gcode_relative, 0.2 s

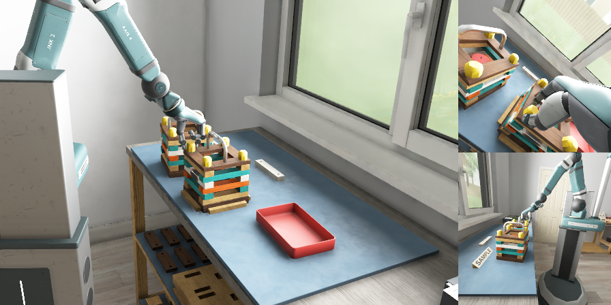R 280 -378 174, 6 1 -100, 40 -92 1, 9, tips 17 28 125, 16 62 125, 7 43 73. Base. Camera -1079 -396 714, 92 -7 -38, -6 -100 3

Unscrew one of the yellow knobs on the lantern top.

G91 G1 X0.7 Y0.6 Z0.4 A-7.1 B12.9 C19.6 S0.0
M100 (thumb) -2.7 -23.3 11.9
M100 (index) -3.5 20.2 11.4
M100 (middle) 0.0 0.1 2.3
